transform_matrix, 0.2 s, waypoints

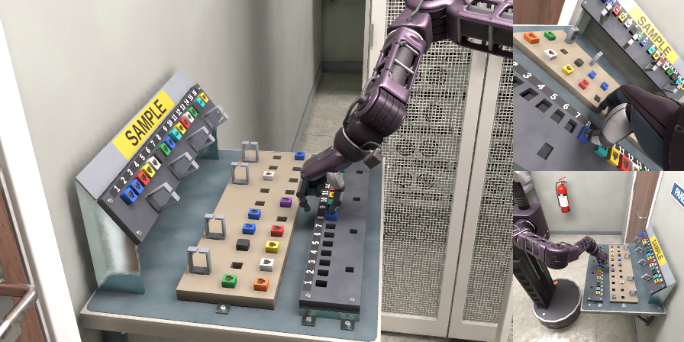R 495 -90 47, -1 1 -100, 100 3 -1, 19, tips 12 17 103, 13 61 105, 5 37 62, -8 34 55, -18 33 49. Base. Camera 380 789 597, 22 -85 -47, -97 -23 -5
matrix: -0.033 0.999 -0.006 0.495 0.999 0.033 0.009 -0.090 0.009 -0.005 -1.000 0.047; gripper: 0.019; thumb: 0.012 0.017 0.103; index: 0.013 0.061 0.105; middle: 0.005 0.037 0.062; ring: -0.008 0.034 0.055; little: -0.018 0.033 0.049
base: 0.000 0.000 0.000

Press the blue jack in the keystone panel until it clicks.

matrix: -0.030 1.000 0.000 0.495 1.000 0.030 0.003 -0.092 0.003 0.000 -1.000 0.038; gripper: 0.017; thumb: 0.013 0.019 0.104
